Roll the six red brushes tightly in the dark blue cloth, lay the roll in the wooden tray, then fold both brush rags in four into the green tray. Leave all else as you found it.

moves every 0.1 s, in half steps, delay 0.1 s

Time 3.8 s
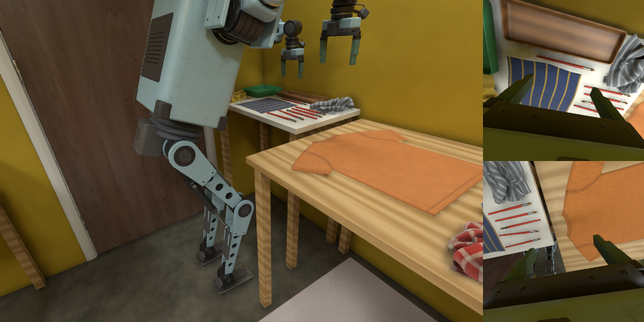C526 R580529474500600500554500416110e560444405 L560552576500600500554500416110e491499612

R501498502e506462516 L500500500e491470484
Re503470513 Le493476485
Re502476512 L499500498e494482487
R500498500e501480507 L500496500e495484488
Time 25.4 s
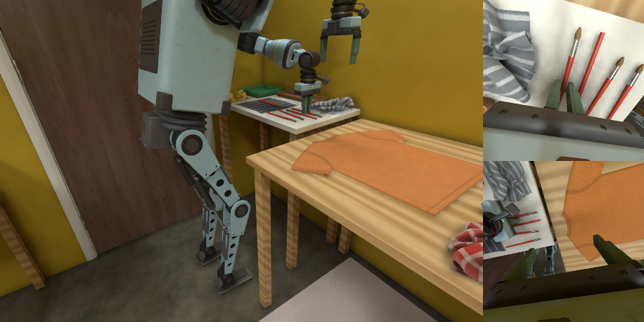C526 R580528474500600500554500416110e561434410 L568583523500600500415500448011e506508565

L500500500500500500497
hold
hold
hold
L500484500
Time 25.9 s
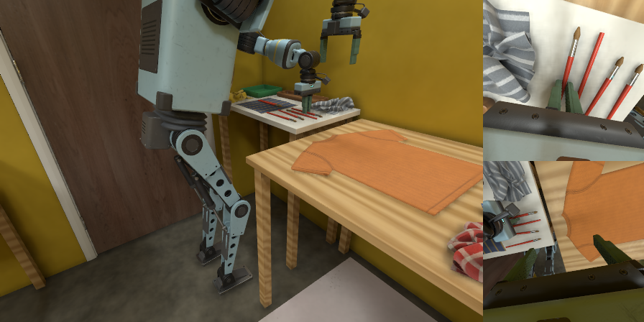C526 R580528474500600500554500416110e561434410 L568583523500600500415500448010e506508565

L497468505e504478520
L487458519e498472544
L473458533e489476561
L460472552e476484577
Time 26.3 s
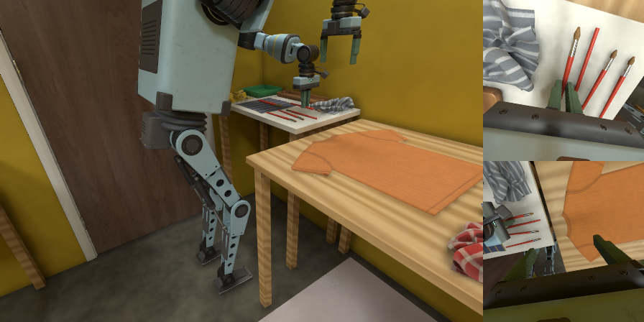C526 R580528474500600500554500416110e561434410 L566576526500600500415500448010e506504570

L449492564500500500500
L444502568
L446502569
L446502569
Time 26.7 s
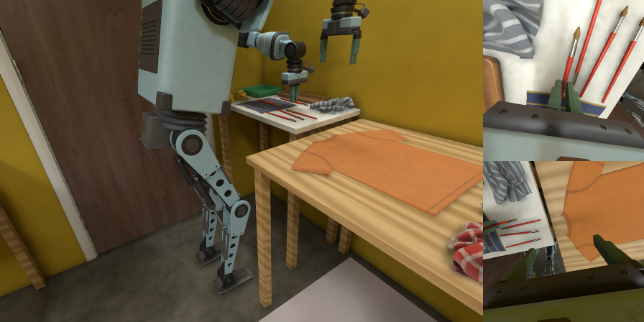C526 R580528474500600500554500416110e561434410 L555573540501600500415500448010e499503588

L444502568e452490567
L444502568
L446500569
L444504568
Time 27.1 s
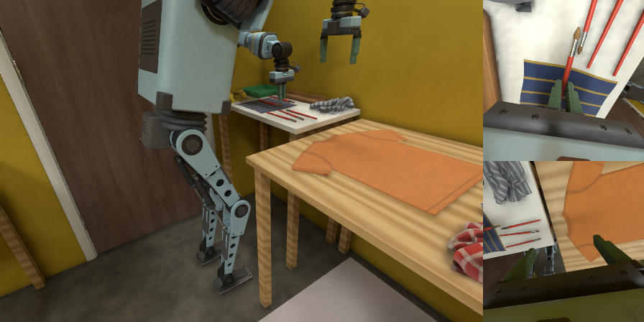C526 R580528474500600500554500416110e561434410 L543574555501600500415500448010e488501604

L446504566
L452508561
L458514553
L471522537e468498521
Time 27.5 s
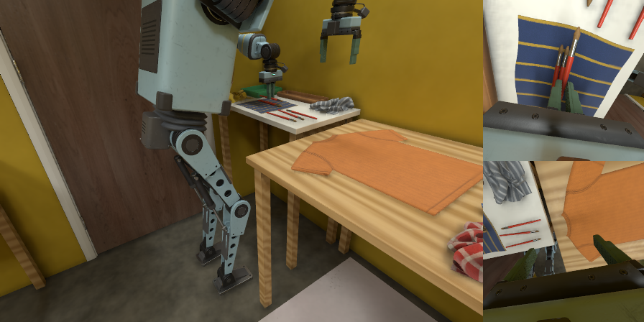C526 R580528474500600500554500416110e561434410 L532575569500600500415500448010e475500615

L484526521
L495520509
L500512503
hold
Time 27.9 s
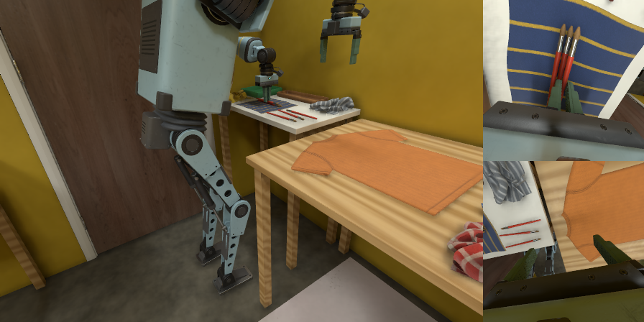C526 R580528474500600500554500416110e561434410 L528580573500600500415500448010e470501618

L500502500
hold
hold
L500500500500500500509
hold
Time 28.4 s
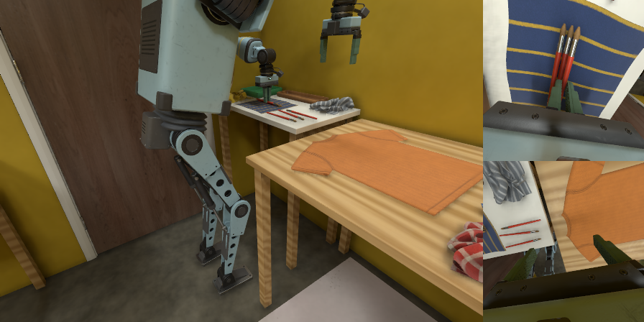C526 R580528474500600500554500416110e561434410 L528580573500600500415500448012e470501618

hold
hold
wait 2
L505484493
L510468484
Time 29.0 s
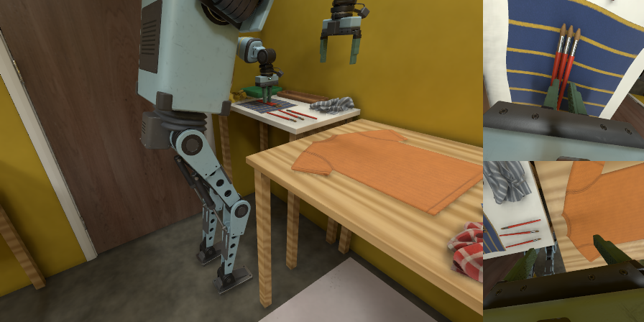C526 R580528474500600500554500416110e561434410 L528580573500600500415500448019e470501618

L525470461
L535484436
L544492424
L545496423
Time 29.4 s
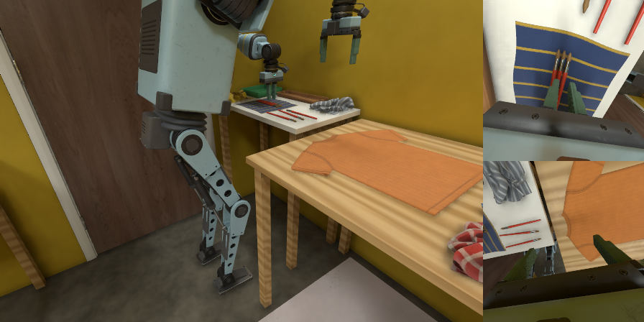C526 R580528474500600500554500416110e561434410 L536574561500600500415500448019e480501611

L545496423500498500500e560504444
L544498424e558502441
L545498426e552504438
L542498426e548506436
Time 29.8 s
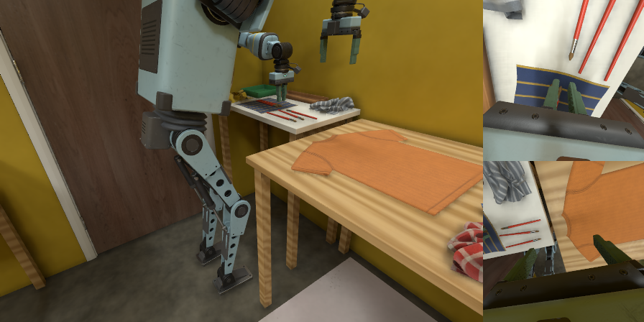C526 R580528474500600500554500416110e561434410 L544574546500600500415500447019e490502601

L544496424
L544498424
L545500423
L542506428
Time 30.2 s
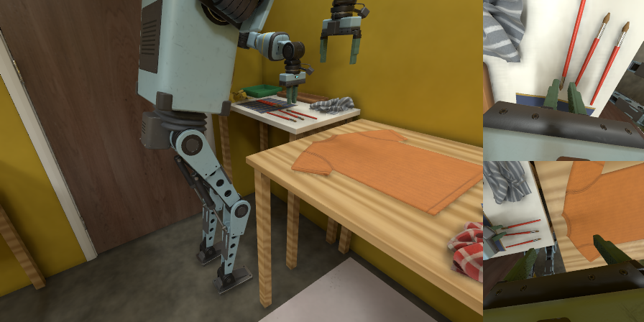C526 R580528474500600500554500416110e561434410 L554574529500600500415499447019e500503586

L533516446
L523522465
L510516484
hold
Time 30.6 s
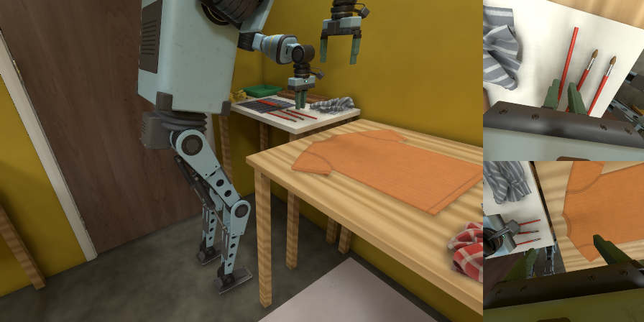C526 R580528474500600500554500416110e561434410 L560577518500600500415500447019e505506571

L500500500
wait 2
L500504500
L501512502
L503518500500498500500
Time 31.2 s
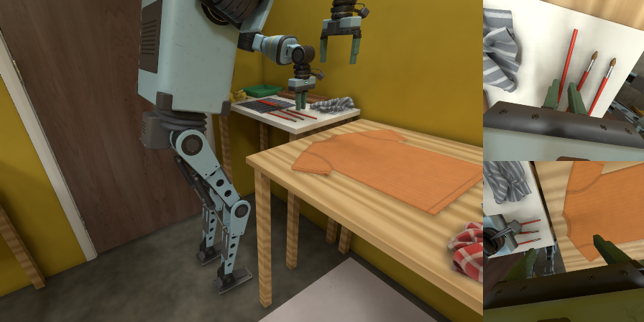C526 R580528474500600500554500416110e561434410 L560577518500600500415500447019e505506570

L503522500
L500520500
L500514500
hold
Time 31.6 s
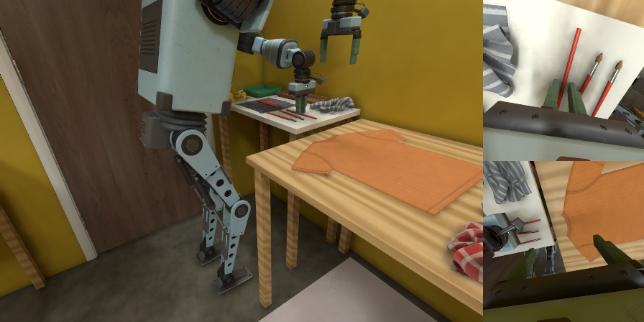C526 R580528474500600500554500416110e561434410 L561582518500600500416500446019e505509569

L500502500
hold
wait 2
L500500500500500500496
hold
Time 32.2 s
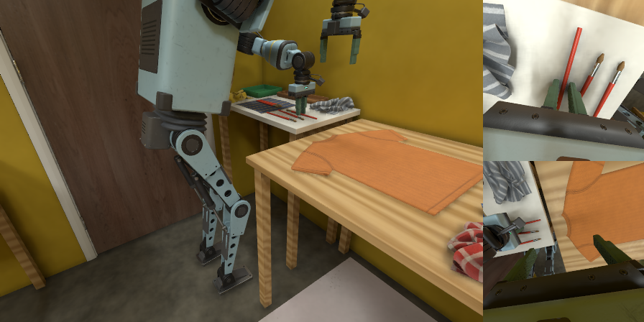C526 R580528474500600500554500416110e561434410 L561583518500600500416500446019e505509569

L500500500500500500496
hold
L500500500500500500497
hold
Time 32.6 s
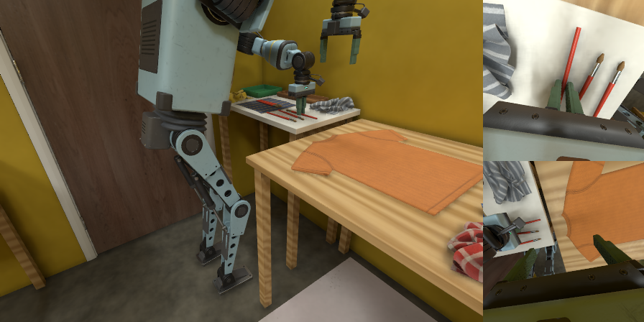C526 R580528474500600500554500416110e561434410 L561583518500600500416500446011e505509569

hold
hold
L500484503e504484507
L497468505
L491458521
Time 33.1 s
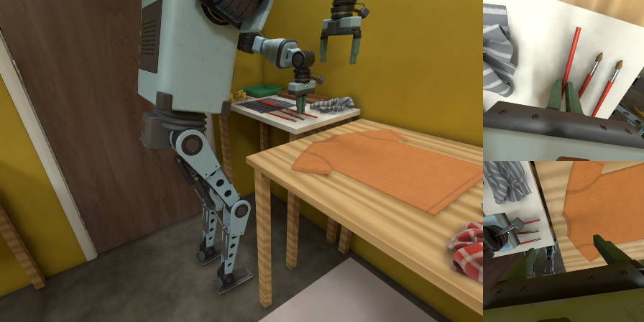C526 R580528474500600500554500416110e561434410 L560579519500600500416500446010e505506570

L480458538
L469472560
L464492572
L461502577
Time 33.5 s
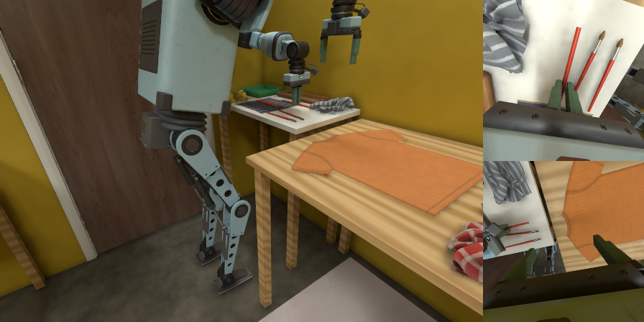C526 R580528474500600500554500416110e561434410 L555573529500600500416500446010e503504580

L461502577e460490573
L459502579500502500500
L461502577
L462502579
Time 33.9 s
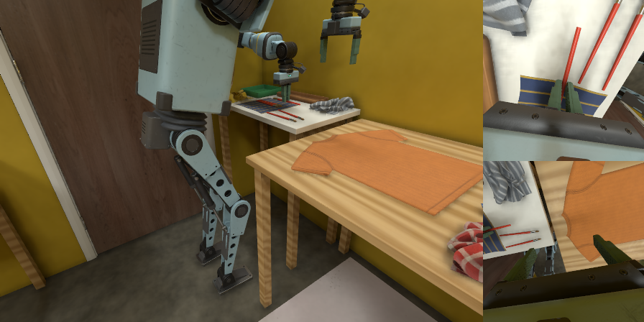C526 R580528474500600500554500416110e561434410 L547574546501600500415500447010e494502597

L462502579
L461502577
L459502576e447486549
L464508569
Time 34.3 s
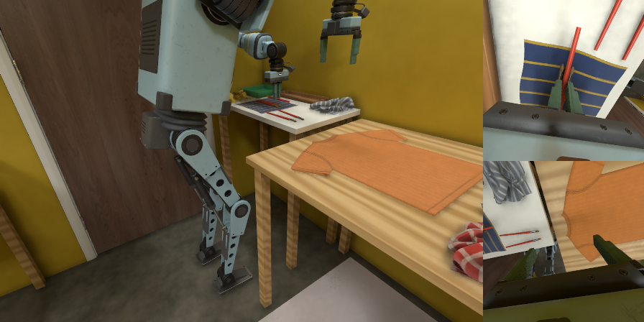C526 R580528474500600500554500416110e561434410 L538574563501600500415500447010e482501610

L469514560
L477522541501502502500
L487526524
L495522509
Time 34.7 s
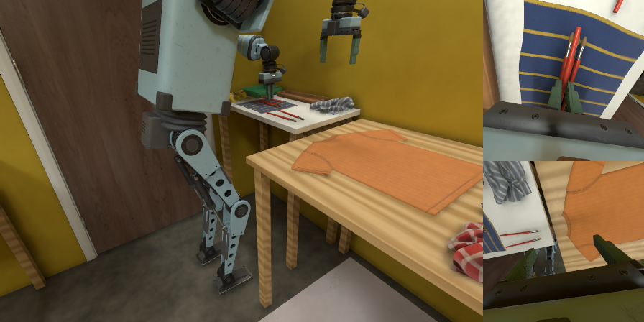C526 R580528474500600500554500416110e561434410 L532578574500600500415500448010e472500617

L500512503
L500506500
hold
hold
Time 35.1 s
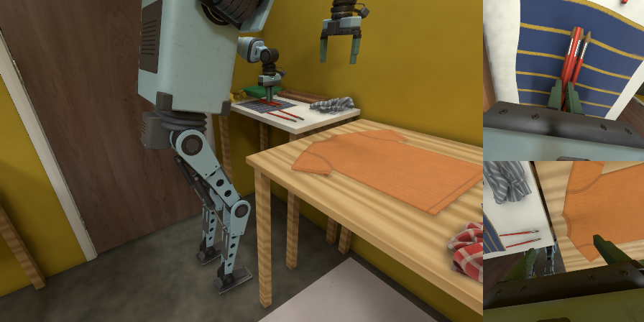C526 R580528474500600500554500416110e561434410 L532580575500600500415500448010e471502617

hold
L500500500500500500509
hold
hold
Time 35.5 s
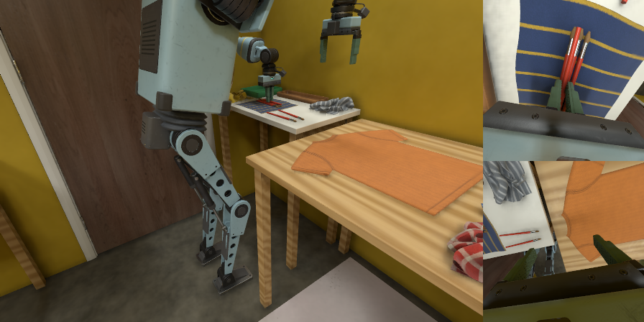C526 R580528474500600500554500416110e561434410 L532580575500600500415500448017e471502617

hold
hold
hold
L502484493
L507470484
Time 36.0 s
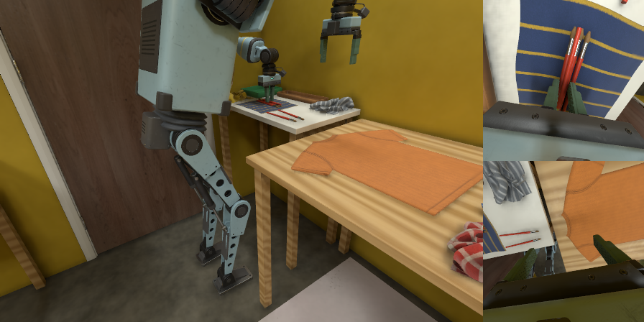C526 R580528474500600500554500416110e561434410 L532580575500600500415500448019e471502617

L515470459500502500500
L521482435e542496472
L524492423500504500500e550500463
L523496421500504500500
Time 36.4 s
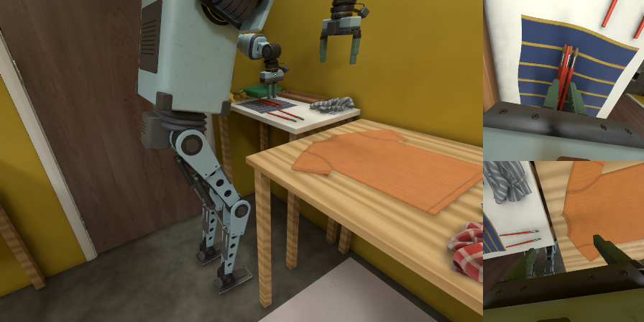C526 R580528474500600500554500416110e561434410 L535575567500600500414500448019e477500614

L523498421500504500500
L523498421
L523498421500504500500
L523498418
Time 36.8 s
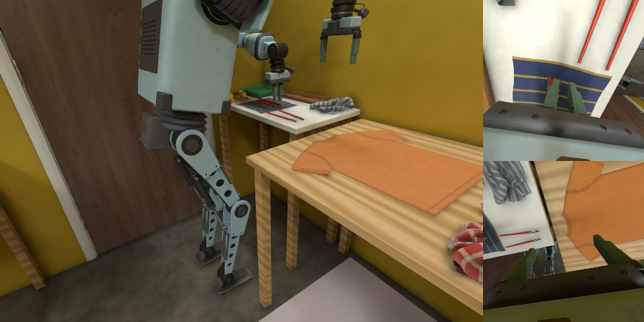C526 R580528474500600500554500416110e561434410 L540574549500600500413500451019e488502604

L524498420500504500500e545502441
L524498423500504500500
L525500421499504498500
L524508425
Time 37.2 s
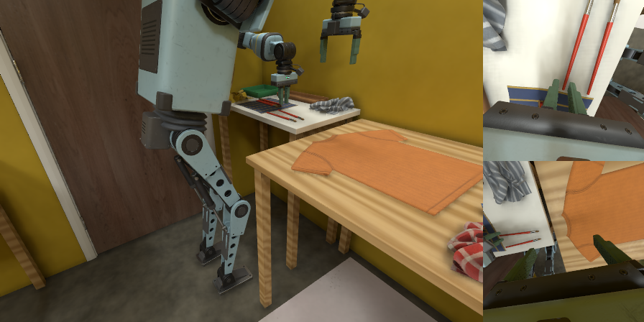C526 R580528474500600500554500416110e561434410 L545574531500600500412500453019e498503590

L522516445500502500500
L517520465
L510514484
hold
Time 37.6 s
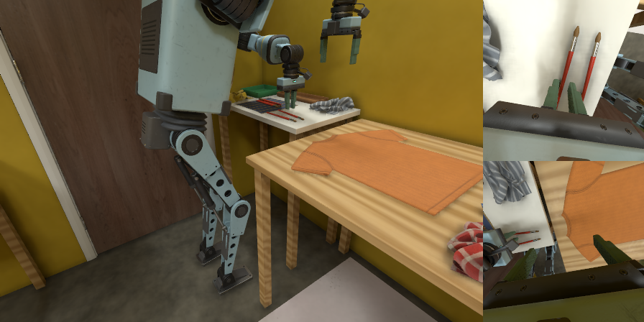C526 R580528474500600500554500416110e561434410 L549577519500600500411500455019e503506578

hold
hold
L500506500
L500512500
